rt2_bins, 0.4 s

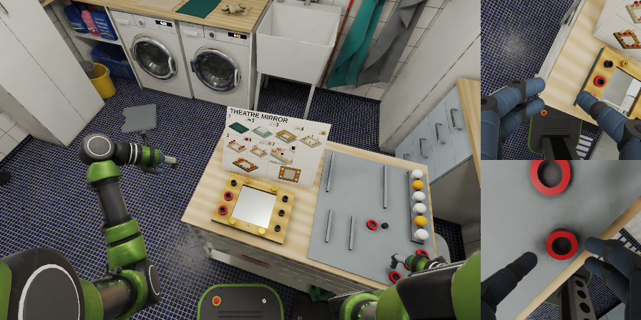R 209 -561 57, -2 -1 -100, -89 -46 2, 48, tips 0 -33 145, 12 32 146, -12 32 147. L 510 249 287, 28 -19 -94, 5 -98 21, 32, tips 0 25 146, 12 -24 147, -12 -24 146. Base. Head 0 57. Camera 102 -1 967, 54 0 -84, 0 -100 0

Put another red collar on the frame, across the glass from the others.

0 128 128 107 128 128 128 158 128 128 128 128 128 128 128 128 128 128 128 128 128 128 128 191 128 128 128 128 128 128 128 128 128 128 128 128 128 128
